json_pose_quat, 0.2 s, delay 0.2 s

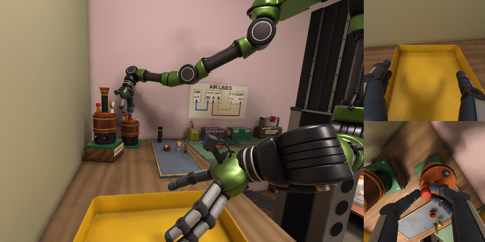R 689 -515 204, 0 -1 -100, -53 -85 1, 15, tips 0 -15 146, 12 18 147, -12 17 146. L 565 267 149, 81 -12 -58, -16 -99 -3, 126, tips 0 75 145, 12 -74 147, -12 -74 147. Base. Camera 640 551 361, -25 -95 -18, -97 25 6
{"right": {"position": [0.689, -0.515, 0.204], "rotation": [0.004, 0.962, -0.273, 0.000], "gripper": 0.015, "thumb": [0.000, -0.015, 0.146], "index": [0.012, 0.018, 0.147], "middle": [-0.012, 0.017, 0.146]}, "left": {"position": [0.565, 0.267, 0.149], "rotation": [0.025, 0.884, -0.078, 0.460], "gripper": 0.126, "thumb": [0.000, 0.075, 0.145], "index": [0.012, -0.074, 0.147], "middle": [-0.012, -0.074, 0.147]}, "base": [0.000, 0.000, 0.000]}

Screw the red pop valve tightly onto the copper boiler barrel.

{"right": {"position": [0.689, -0.517, 0.204], "rotation": [0.001, 0.723, -0.691, 0.001], "gripper": 0.000, "thumb": [0.000, -0.004, 0.141], "index": [0.012, 0.009, 0.144], "middle": [-0.012, 0.008, 0.144]}, "left": {"position": [0.565, 0.267, 0.150]}}
